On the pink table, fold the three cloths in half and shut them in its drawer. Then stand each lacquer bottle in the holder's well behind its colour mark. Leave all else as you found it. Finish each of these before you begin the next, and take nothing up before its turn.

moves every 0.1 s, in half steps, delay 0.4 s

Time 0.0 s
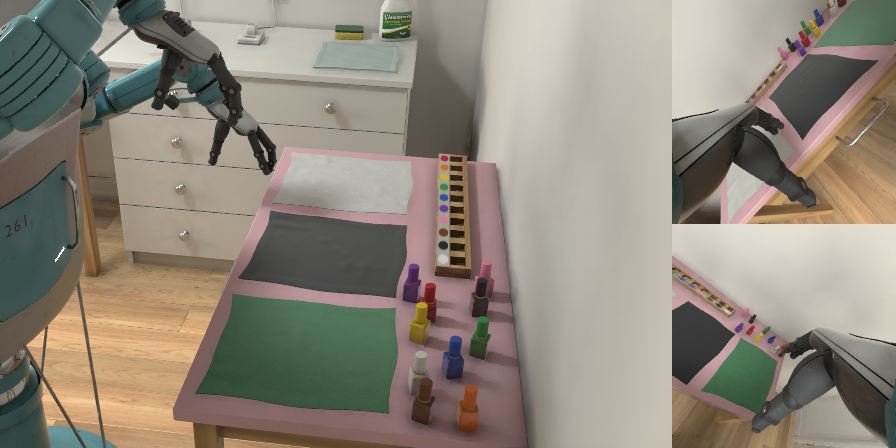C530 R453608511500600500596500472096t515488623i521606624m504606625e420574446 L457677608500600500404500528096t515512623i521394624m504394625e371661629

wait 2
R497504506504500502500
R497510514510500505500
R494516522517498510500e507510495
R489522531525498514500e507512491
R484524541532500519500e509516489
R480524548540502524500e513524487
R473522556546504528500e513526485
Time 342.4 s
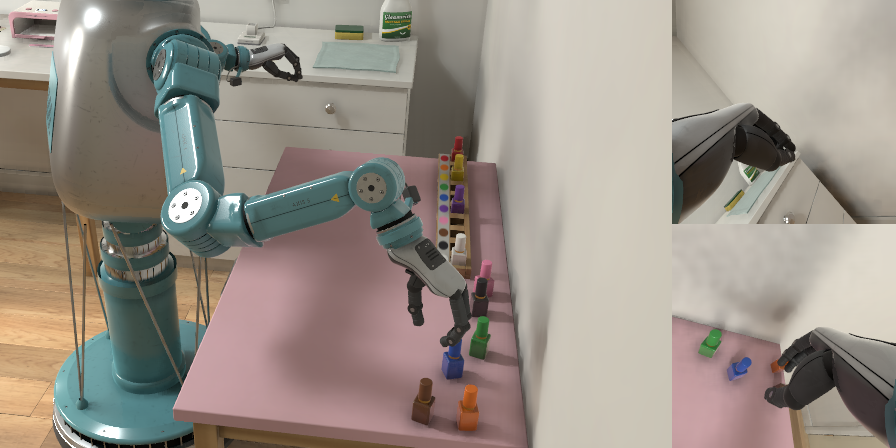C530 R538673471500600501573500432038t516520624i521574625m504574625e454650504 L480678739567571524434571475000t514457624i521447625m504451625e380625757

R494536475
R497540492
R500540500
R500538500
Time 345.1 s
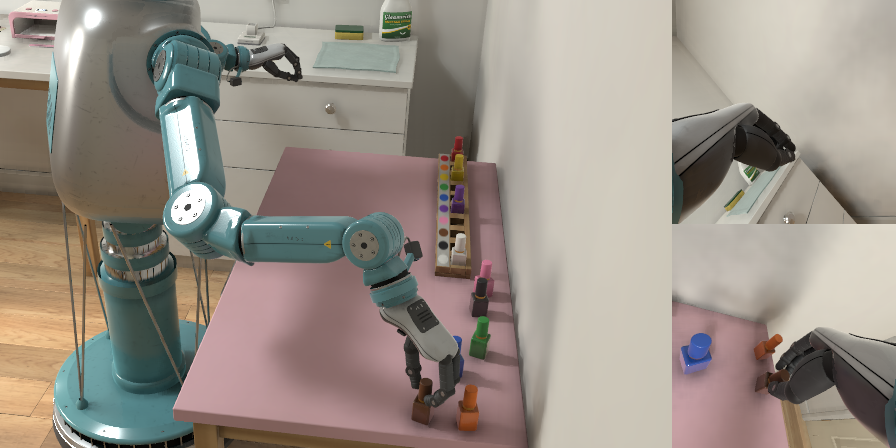C530 R536687456500600500566500425017t515531624i521564625m504561625e454651504 L480678739566571524434571475000t514457624i521447625m504451625e380625757

hold
Rt500507498i500498499m500497500
R500498500t501511497i500496498m500495499
R500486500t501509498i500497499
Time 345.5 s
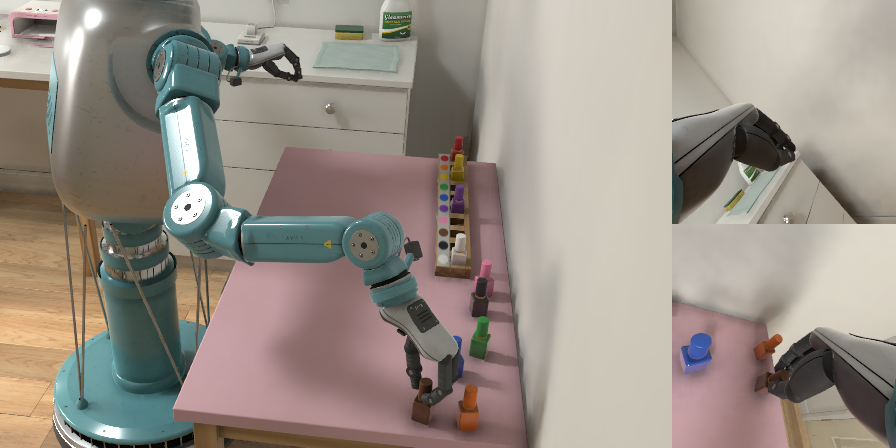C530 R536687456500600500566500425014t515530625i521560625m504557626e454651504 L480678739566571524434571475000t514457624i521447625m504451625e380625757

R500472500t501509498i500495499
R499466506t501510497i499494498
R501466516t500510497i499493497m501496498
R503468530500498500500t500511497i499493497m501495498
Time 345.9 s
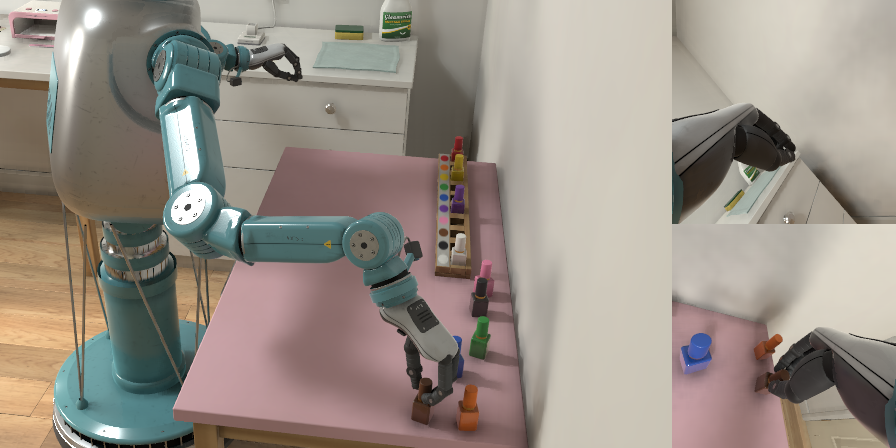C530 R536687456500600500566500425012t515531624i521559625m504557625e454651504 L480678739566571524434571475000t514457624i521447625m504451625e380625757

R504472545500496500500
R503480553500496500500i500493498
R503486554500496500500
R505492557500496500500t500512497m500495498e492504501
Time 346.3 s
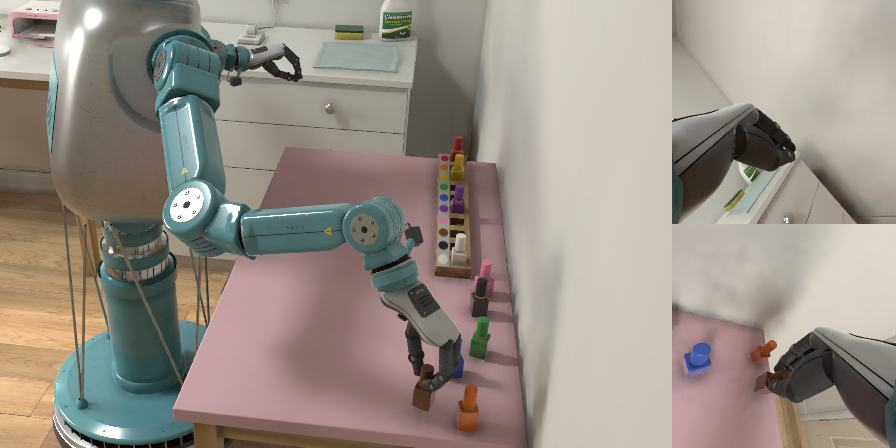C530 R536681458500600500566500425011t516533624i521559625m504557625e454649504 L480678738566571524434571475000t514457624i521447625m504451625e380625757

R505494559500496500500t500511497
R502496562502496500500t500512497
R502498564502496500500t501514496i499492497m500494498
R504496567502494500500t500511497i499493498m500495498
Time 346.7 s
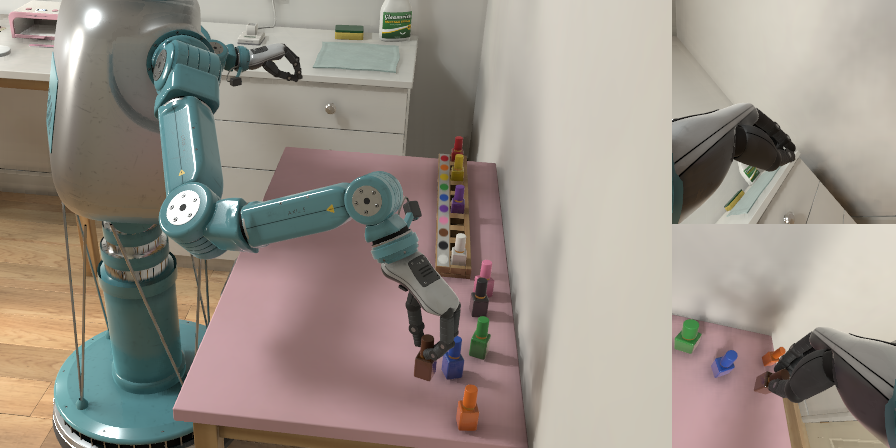C530 R536676468500600500568500427011t516532624i521559625m505557625e453651504 L480678739566571524434571475000t514457624i521447625m504451625e380625757

R504496571t501512496i499492497
R505496575500496500500t500511497i500493498
R505498575500494500500
R505498577500494500500t501513496i500492497m501494497e510494499
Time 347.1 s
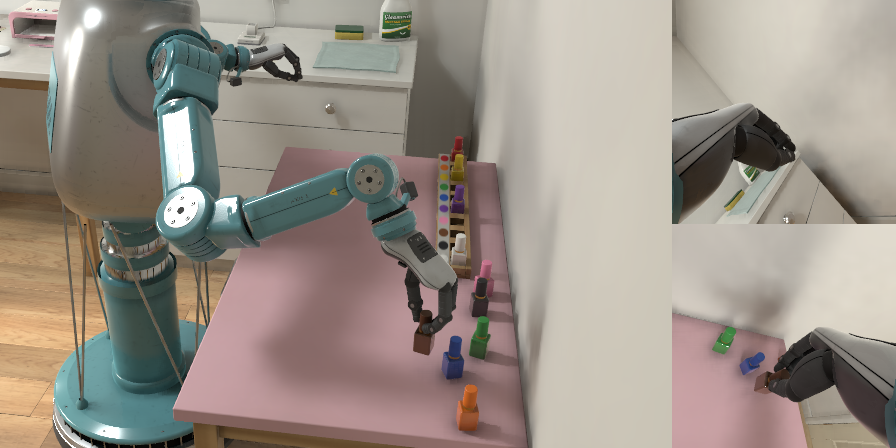C530 R537675481500600500570499429010t516533625i521559625m504557625e451652505 L480678739566571524434571475000t514457624i521447625m504451625e380625757

R505498577502494502500t501515495i499491496e514490497
R507498577502494502500t501514496i499492497e520488498
R507500577502494500500t501515495i499491497e524488500
R509500579500494500500t501516495m500493497
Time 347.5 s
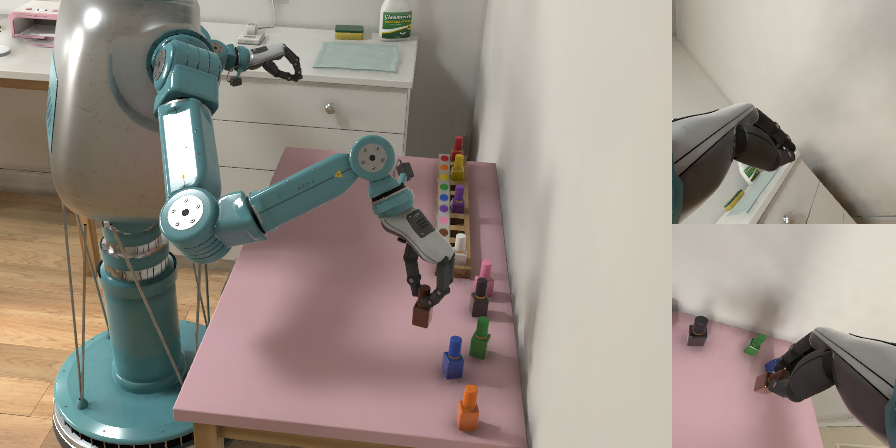C530 R538674497501600499573499432010t516533625i521559625m504557625e452654506 L480678739566571524434571475000t514457624i521447625m504451625e380625757

R509500579
R511498579502496500500
R511498579502494500500
R511500579502494500500
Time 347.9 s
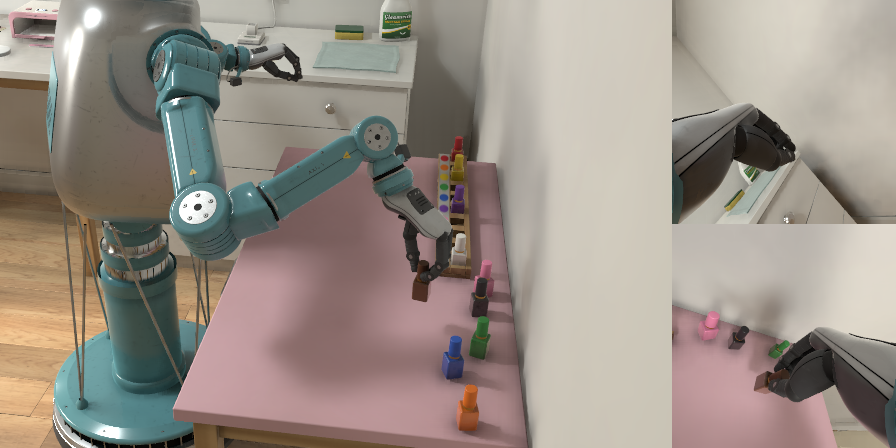C530 R539674513500600500576500435010t516533624i521559625m505556625e456651505 L480678739566571524434571475000t514457624i521447625m504451625e380625757

R511500579502494500500
R509500577
R509502575500496500500
R511502573500494500500
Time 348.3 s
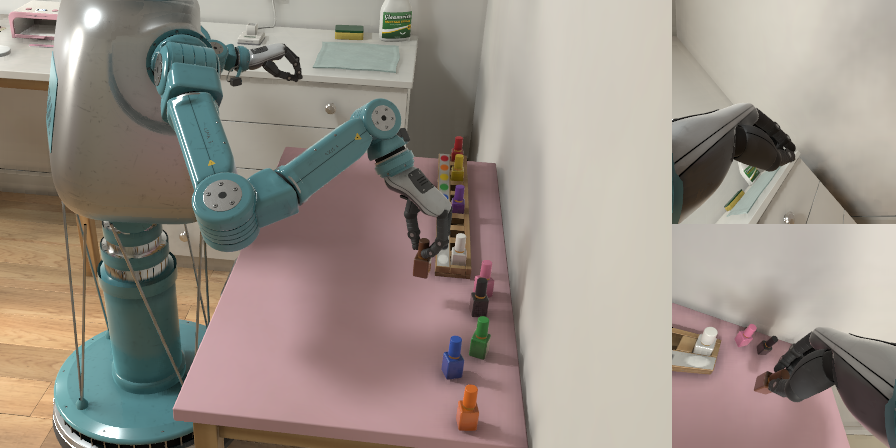C530 R541674528500600500578500437010t516533624i521559625m504556625e464647505 L480678739566571524434571475000t514457624i521447625m504451625e380625757

R514500572502494500500
R514500568502494500500
R512500563t500513496i500492497m500494497
R513502557500496500500t500511497i500493498m500495498
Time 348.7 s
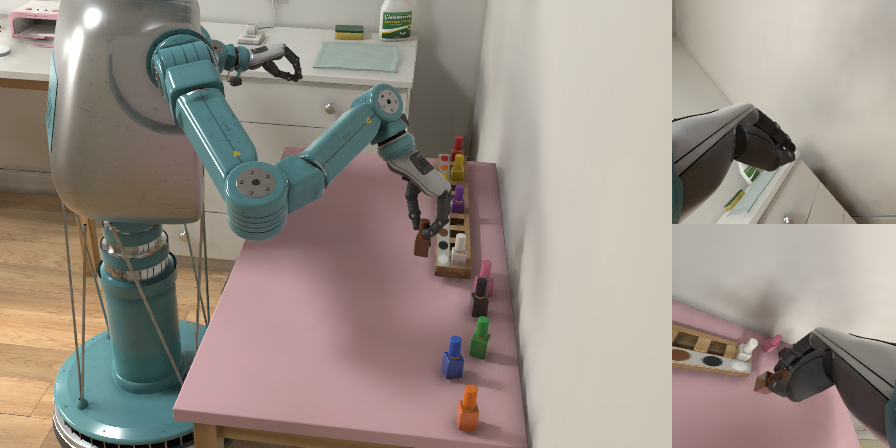C530 R544674546500600500580500440010t516533624i521559625m504556625e475645510 L480678739566571525434571475000t514457624i521447625m504451625e380625757

R515502552500496500500
R526504547500496500500
R538504542
R547506532
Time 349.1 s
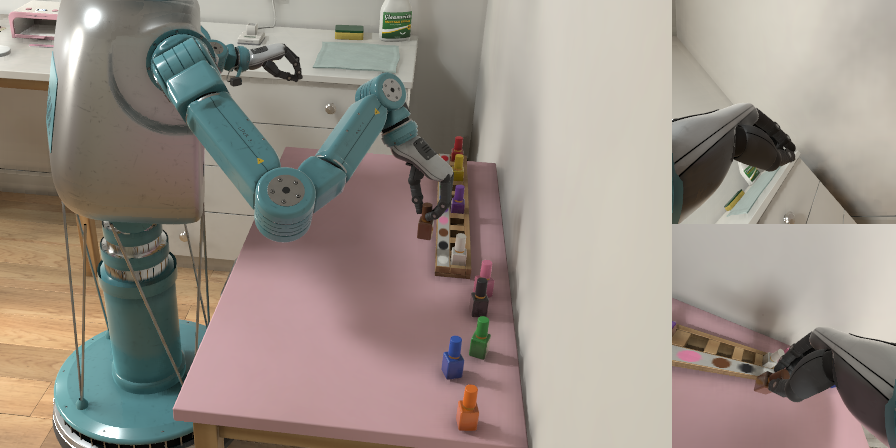C530 R546674561500600500582500443010t516533624i521559625m504556625e485652521 L480678738566571524434571475000t514457624i521447625m504451625e380625757

R550506523
R549510512
R544512506t500513496i499492497m501494497
R530518501t500515495i499491497m501493497
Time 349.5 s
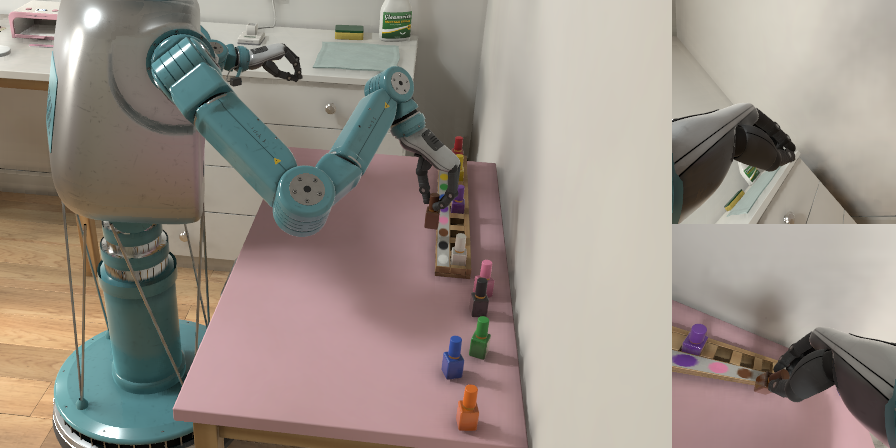C530 R551675570499600500583500445010t516533625i522558625m504556625e492655530 L480678738566571524434571475000t514457624i521447625m504451625e380625757

R514524501t500516495
R504518500t500513496i499492497m500494497
Rt500511497i499494498
R500500498500500498500
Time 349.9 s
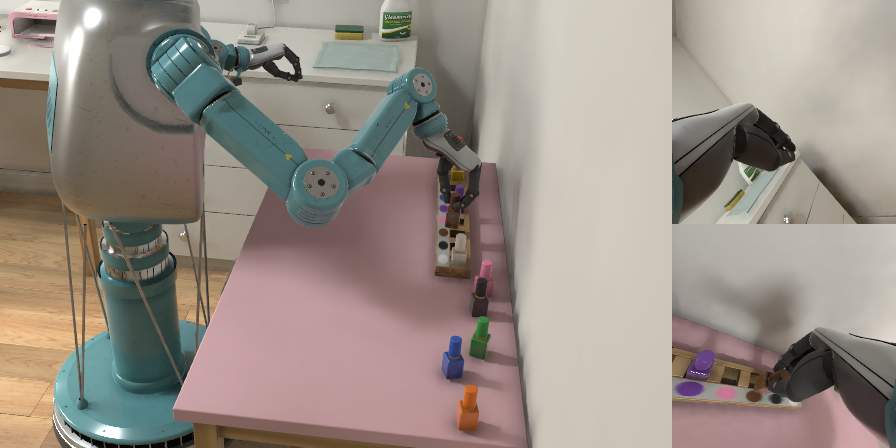C530 R562677574499600500583501445010t516533625i521558625m504556625e496655537 L480678739566571524434571475000t514457624i521447625m504451625e380625757

Rm501495498
R500498500500498500500
R502498498500492500500
R503498494500488500500
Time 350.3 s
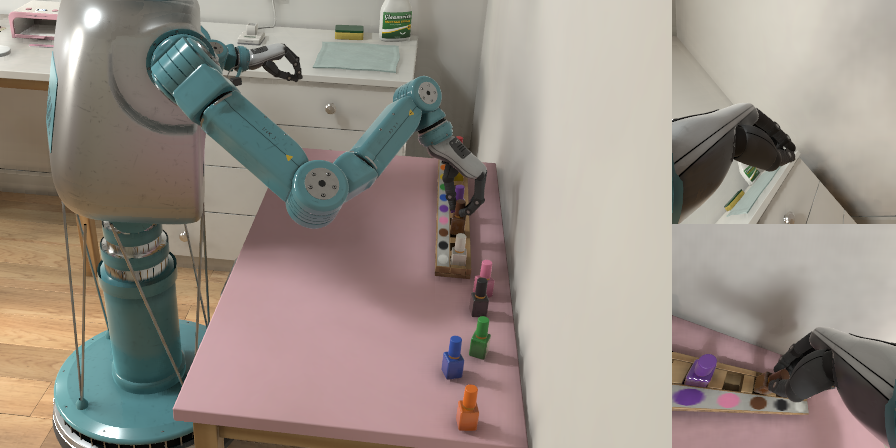C530 R564681575499600500583500445010t516533625i521558625m504556625e496656538 L480678739566571524434571475000t514457624i521447625m504451625e380625757

R500500496500492500500
R500502498
R500504500
R500504500
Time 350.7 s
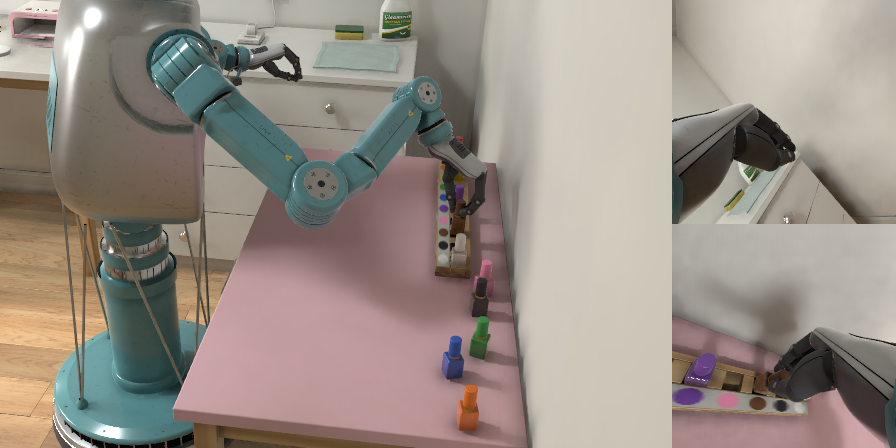C530 R564680574500600500585500447010t516532625i521559625m505556625e496656537 L480678739566571524434571475000t514457624i521447625m504451625e380625757

R500506500
R500506500e501496494
R500508500
R500512500m500494497
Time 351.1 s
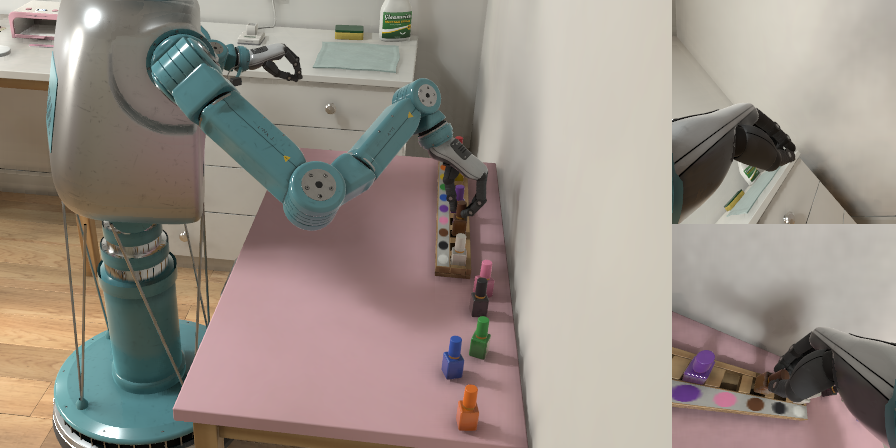C530 R564681574500600500587500450010t516532625i521559625m505556625e495656536 L480678739566571524434571475000t514457624i521447625m504451625e380625757

R500516500t500514496i500492497
R500520500t500515495i500491497m500493497
R498522500t500516495
R498524500
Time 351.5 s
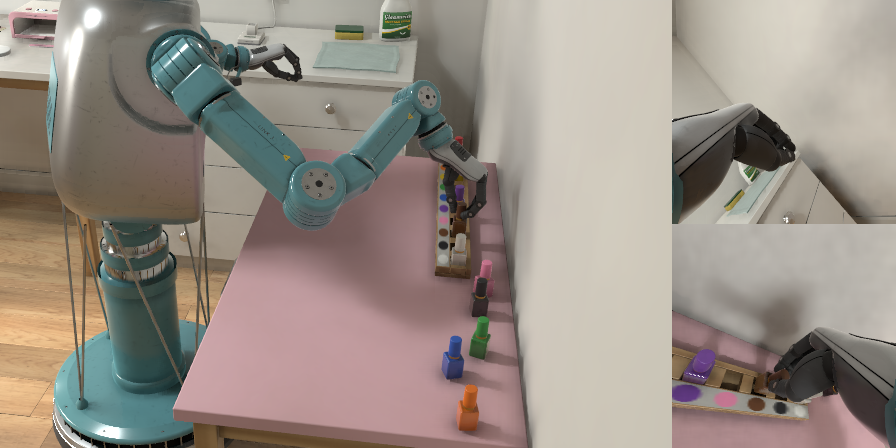C530 R565682574500600500587500450010t516532625i521558625m505556625e495656535 L480678739566571524434571475000t514457624i521447625m504451625e380625757

hold
R498522500
R498522500
hold
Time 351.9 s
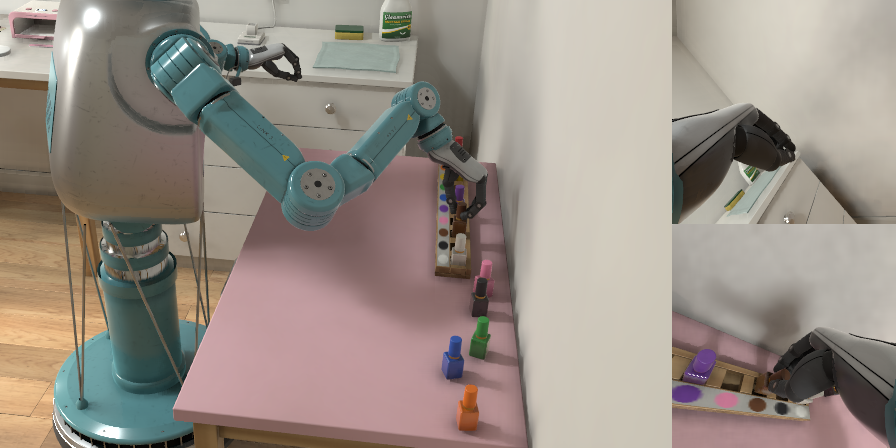C530 R565682574501600500586499450009t516532624i522557625m504555625e495656535 L480678739567571524434571475000t514457624i521447625m504451625e380625757

hold
R500512500
R498504500
R498498500
R500496500
R500494500
